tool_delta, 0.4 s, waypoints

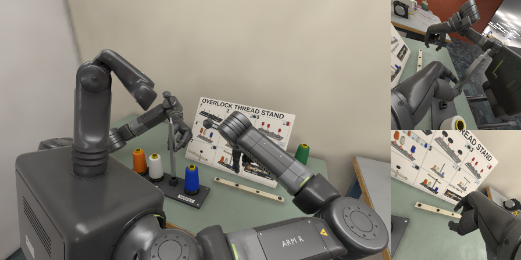R 163 446 572, 0 100 0, 65 0 76, 17, tips 15 24 124, 15 69 125, 7 43 74, -10 40 66, -21 39 59. L -74 414 634, -37 48 -80, -91 0 42, 2, tips 15 -35 124, 16 -58 126, 7 -45 63, -10 -42 56, -22 -42 51. Base. Camera 1333, 1 47 88, 100 -1 0

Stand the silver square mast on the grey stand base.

R500500500500500500501t500500500i501499501m500500500r500500500l500500500 L493504505504500498498t502482494i503517494m500500500r500500500l500500500 B500500500
